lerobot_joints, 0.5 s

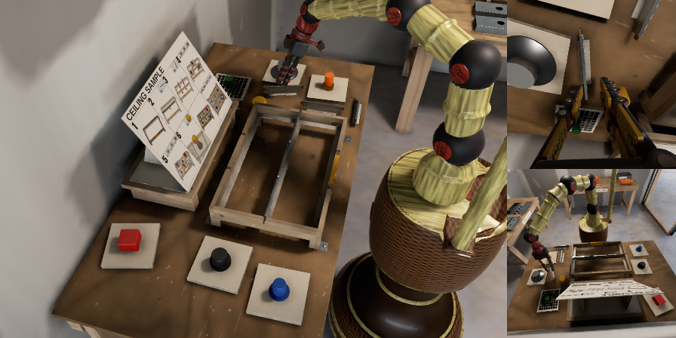R joints 40 9 61 51 22 51 -72, 610 -376 911, 32 12 -94, -33 94 1, 30. Torso joints 159. Base. Camera 281 985 1978, 21 -63 -75, -96 -29 -2
{"j1.pos": 39.9, "j2.pos": 8.9, "j3.pos": 60.8, "j4.pos": 51.0, "j5.pos": 22.4, "j6.pos": 51.3, "j7.pos": -72.1, "grip.pos": 23, "t1.pos": 159.4, "forward.pos": 0.0, "left.pos": 0.0, "turn_left.pos": 0.0}

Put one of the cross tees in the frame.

{"j1.pos": 40.5, "j2.pos": 9.5, "j3.pos": 61.1, "j4.pos": 50.9, "j5.pos": 22.7, "j6.pos": 50.7, "j7.pos": -72.6, "grip.pos": 23, "t1.pos": 159.4, "forward.pos": -0.1, "left.pos": 0.2, "turn_left.pos": 0.0}
